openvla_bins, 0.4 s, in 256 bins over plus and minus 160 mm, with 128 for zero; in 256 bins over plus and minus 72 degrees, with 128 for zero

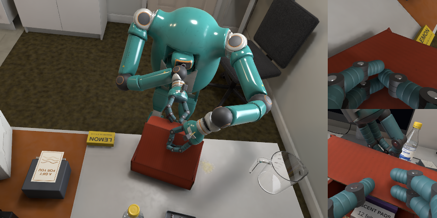R 54 42 1014, -7 88 -46, -92 -24 -31, 18, tips 0 -18 145, 12 17 146, -12 17 146. L 26 138 947, -74 47 49, -47 -87 12, 0, tips 0 4 144, 12 -6 146, -12 -4 146. Base. Camera 991, 12 -64 -76

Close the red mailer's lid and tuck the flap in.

122 154 151 119 127 128 36 128 128 128 128 128 128 128 128 128 130 126 141 122 131 133 0 128 128 128 128 128 128 128 128 128 128 128 128
